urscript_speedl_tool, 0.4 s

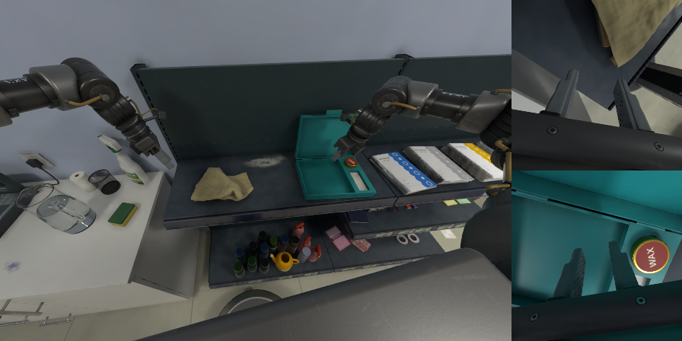R 338 488 508, -8 97 21, 87 -3 50, 30. L -304 424 413, 35 94 -5, 53 -24 -81, 44. Base. Head -13 49. Camera 577, 0 75 66, 100 0 0

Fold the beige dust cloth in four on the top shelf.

speedl(in_tool([0.100, -0.209, 0.012, 0.11, -0.10, -0.88]), a=5) # right
rq_move(186) # right
speedl(in_tool([0.041, -0.026, 0.046, -0.30, 0.27, -0.79]), a=5) # left
rq_move(154) # left
set_base([0.000, 0.000, 0.000])
set_head([0.00, 0.00])
